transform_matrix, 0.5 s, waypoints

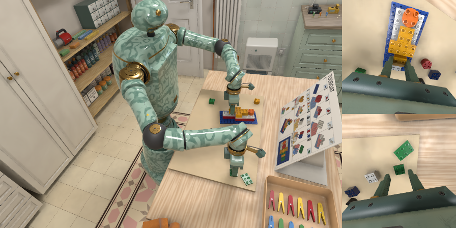R 547 -360 60, 1 0 -100, 19 -98 0, 48. L 484 -24 73, 1 0 -100, 22 -98 0, 30. Base. Camera 559 -859 834, -34 65 -68, 93 36 -13
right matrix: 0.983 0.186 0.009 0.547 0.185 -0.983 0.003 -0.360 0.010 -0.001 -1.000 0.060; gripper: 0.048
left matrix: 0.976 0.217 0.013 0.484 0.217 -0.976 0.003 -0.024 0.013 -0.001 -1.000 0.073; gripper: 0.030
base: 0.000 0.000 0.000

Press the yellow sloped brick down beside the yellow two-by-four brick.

right matrix: 0.983 0.185 0.009 0.547 0.185 -0.983 0.003 -0.360 0.010 -0.001 -1.000 0.060
left matrix: 0.978 0.209 0.005 0.485 0.209 -0.978 0.003 -0.024 0.005 -0.002 -1.000 0.062; gripper: 0.021
